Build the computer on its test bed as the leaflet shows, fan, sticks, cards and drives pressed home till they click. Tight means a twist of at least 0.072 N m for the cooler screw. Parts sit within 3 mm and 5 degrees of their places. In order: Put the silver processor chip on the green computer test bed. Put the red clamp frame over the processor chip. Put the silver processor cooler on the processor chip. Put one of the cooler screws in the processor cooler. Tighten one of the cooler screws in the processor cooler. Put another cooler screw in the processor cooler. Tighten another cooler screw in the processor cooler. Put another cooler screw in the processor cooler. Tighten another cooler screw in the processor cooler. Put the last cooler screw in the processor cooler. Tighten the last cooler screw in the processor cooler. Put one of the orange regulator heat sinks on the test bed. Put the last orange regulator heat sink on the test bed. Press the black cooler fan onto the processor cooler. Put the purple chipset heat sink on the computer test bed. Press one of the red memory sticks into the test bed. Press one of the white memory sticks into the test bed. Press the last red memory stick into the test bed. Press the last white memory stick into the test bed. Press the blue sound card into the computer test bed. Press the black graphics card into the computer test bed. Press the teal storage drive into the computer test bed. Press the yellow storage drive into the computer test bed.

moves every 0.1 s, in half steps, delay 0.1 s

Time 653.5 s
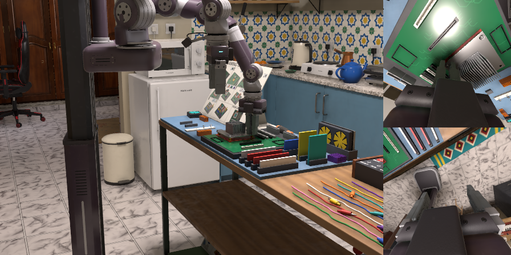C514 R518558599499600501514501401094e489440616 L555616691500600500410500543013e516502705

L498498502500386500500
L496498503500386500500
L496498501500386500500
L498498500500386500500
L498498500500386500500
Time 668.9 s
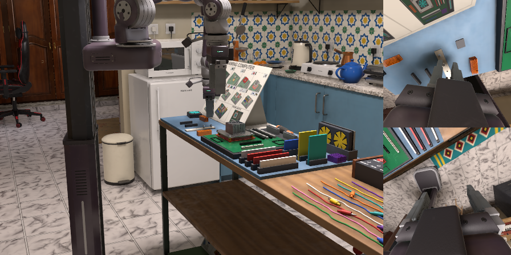C514 R518558599499600501514501401094e489440616 L515612753500600500493500400024e512484752

L468502515500466500500
hold
L498498500
L500498498500500500500
hold
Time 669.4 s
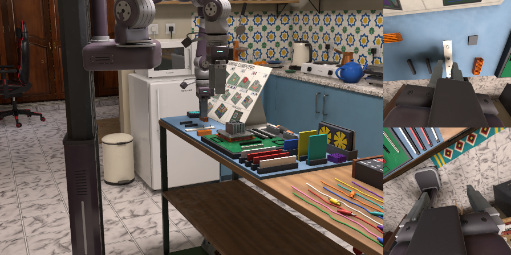C514 R518558599499600500514501401094e489440616 L509612756500600500514500401024e510485757

L498498500
L498502500
L498524498
L499544496
L501548496
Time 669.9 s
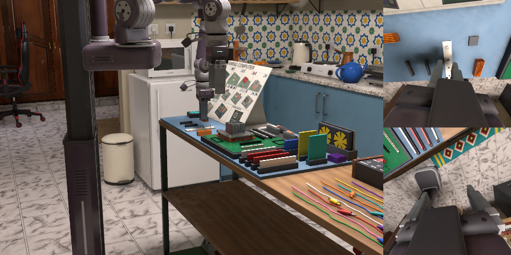C514 R518558599499600501514501401094e489440616 L509616756500600500514500401024e511487757

L500540498
L498524498
hold
L498498500
L498498500500500500476
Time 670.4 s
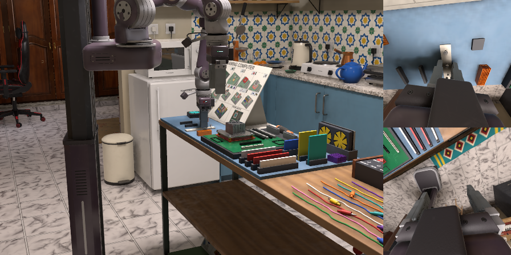C514 R518558599499600500514501401094e489440616 L510623755500600500514500401024e512496757

L498498500
hold
hold
hold
hold
L498482500
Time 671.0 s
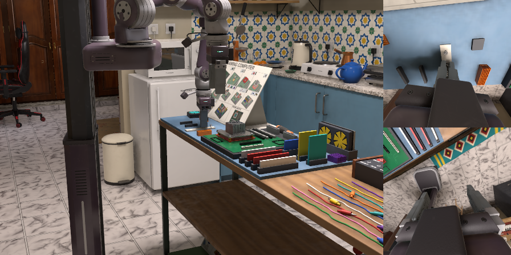C514 R518558599499600500514501401094e489440616 L510623755500600500514500401008e512495757

L502464498500496500500
L511456485500476500500
L521460471500452500500
L529470461500436500500
L532480457498430500500
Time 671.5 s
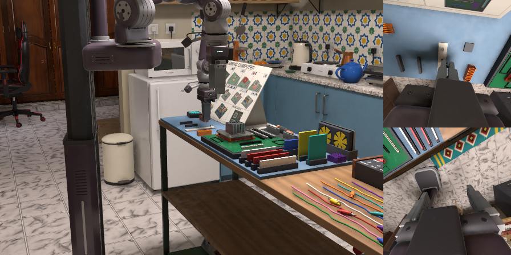C514 R518558599499600500514500401094e489440616 L513614751500600501538501408008e513487752

L536484456498428498500
L534486458500428500500
L533488461500428500500
L532490459498428498500
L536488458498428498500
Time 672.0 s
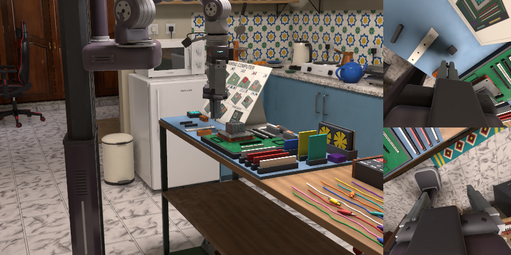C514 R518558599499600500514501401094e489440616 L522611739499600501588501452008e515484740

L538488458498428500500
L534490458500428500500
L534490458500428500500
Re507496496 L536488458500426500500e504498481
L536488458502426500500
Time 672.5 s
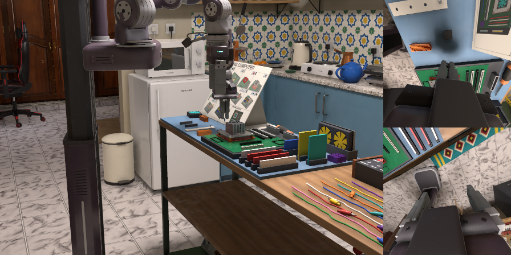C514 R518558599499600500514501401094e489440616 L532609728500600499599501517008e519482730

L536488458502426500500
L532492459500426500500
L532494459498426500500
L533500461498430498500
L528514468500440498500
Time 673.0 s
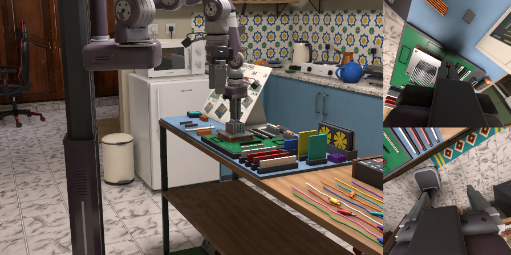C514 R518558599499600501514501401094e490439616 L542607716499600500566500576008e519482721

L520526476500456498500
L508520488500476498500
L502506498
hold
hold
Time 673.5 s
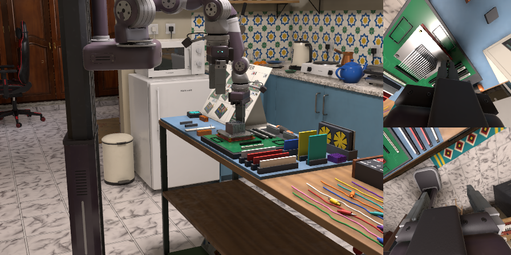C514 R518558599499600501514501401094e490439616 L545611711500600500543500590008e519488717

L497500505
L497502507
L497504505
L496504503
L496504501
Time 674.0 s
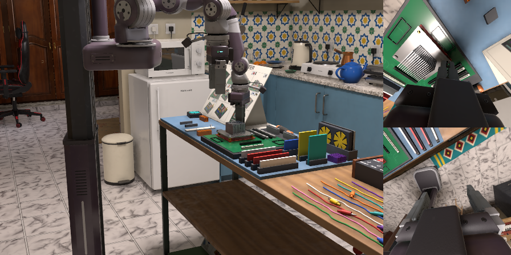C514 R518558599499600501514501401094e490439616 L545612712500600500543500590008e520489717

L498504500
L498506500
L498508502
L496508503
L498506502
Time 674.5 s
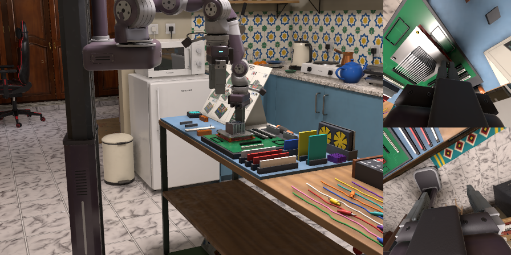C514 R518558599499600501514501401094e490439616 L545614712500600500543500590008e520491717

hold
L498500500
hold
hold
L498502502
L498506502500508500500
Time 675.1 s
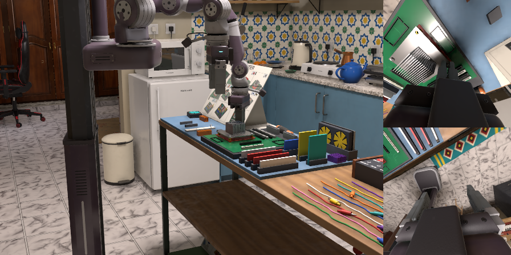C514 R518558599499600501514501401094e490439616 L545615712500600500543500590008e520492717

L498504502500548500500
L496500503500590500500
L496500503500610500500
L496498503500612500500
L496498503500614500500
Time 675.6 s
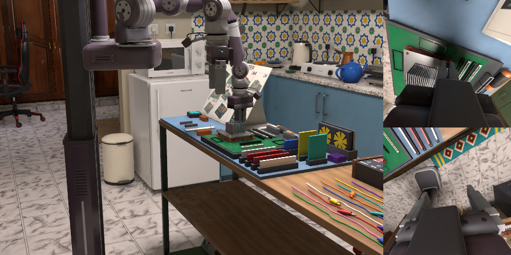C514 R518558599499600501514501401094e490439616 L545616712500600500589500545008e520493718

L496498503502614500500
L496498503502616500500
L496498503502614502500
L498498502500612502500
L498498502500614500500
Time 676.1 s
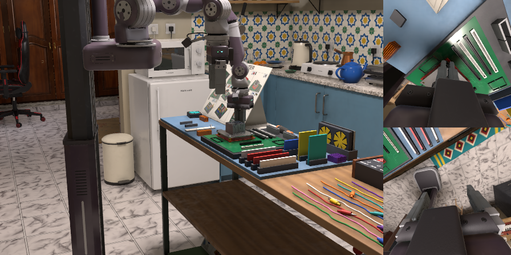C514 R518558599499600501514501401094e490439616 L545616712500600500583500443008e520493717

L498498502502614500500
L498498502502614500500
L498498502500612500500
L498498502500614500500
L498498502502614500500
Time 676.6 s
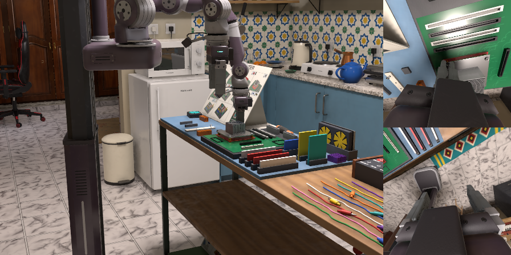C514 R518558599499600501514501401094e490439616 L545616712500600500491500400008e520493718

L498498502502614500500
L498498502502614500500
L498498502502614500500
L498498502502614500500
L498498500500614500500
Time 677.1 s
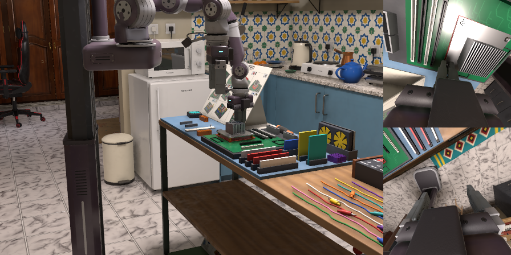C514 R518558599499600501514501401094e490439616 L545616712500600500408500460008e520493717

L498498500500614500500
L498498500502614500500
L498498500500614500500
L498498500500610500500
L496498501500588500500
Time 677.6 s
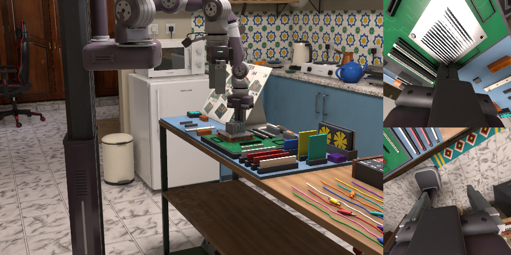C514 R518558599499600501514501401094e490439616 L545616712500600500420500560008e519493717

L496498501500562500510
L496498501500534500505
hold
L498498502
hold
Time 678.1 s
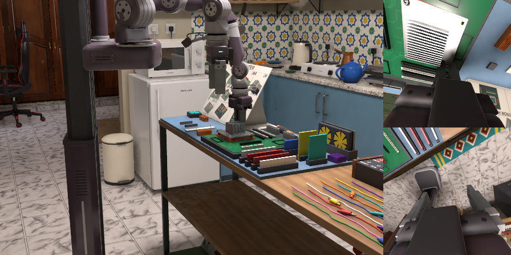C514 R518558599499600501514501401094e490439616 L545616712500600500450500586013e519493717

hold
hold
L498498502500452500500
L498498502500404500500
L500498502498388498500
L500498502498386498500
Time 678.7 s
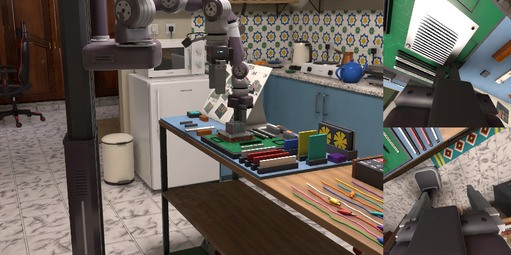C514 R518558599499600501514501401094e490439616 L545616712500600500423500564013e519493718

L498500502500386500500
L496500503500386500500
L496498501500386500500
L498498500498386500500
L498498502498386500500
